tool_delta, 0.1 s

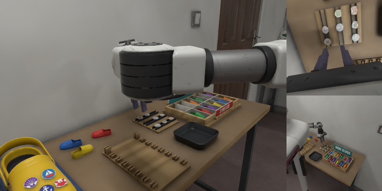R -23 306 733, 13 98 14, 73 0 -68, 34. Base. Camera 385, -1 33 94, 100 3 0

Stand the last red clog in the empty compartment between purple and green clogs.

R449481490496503523500 B500500500
